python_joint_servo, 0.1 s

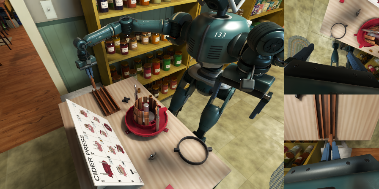R joints 98 50 -113 49 -75 81 84, 556 -492 917, 0 0 -100, 100 5 0, 6. L joints 113 59 -89 109 -71 106 -127, 401 269 1096, -1 0 -100, 0 -100 0, 110. Torso joints 369. Base. Camera 828 327 1438, -49 -57 -66, -74 67 -4
right.servo_j([1.714, 0.881, -1.970, 0.863, -1.311, 1.413, 1.468])
right.gripper.move(0.006)
left.servo_j([1.980, 1.029, -1.550, 1.895, -1.238, 1.855, -2.223])
left.gripper.move(0.110)
torso.move(0.369)
base.move(0.000, 0.000, 0.000)

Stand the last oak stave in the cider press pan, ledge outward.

right.servo_j([1.806, 0.904, -1.992, 1.040, -1.324, 1.448, 1.252])
right.gripper.move(0.000)
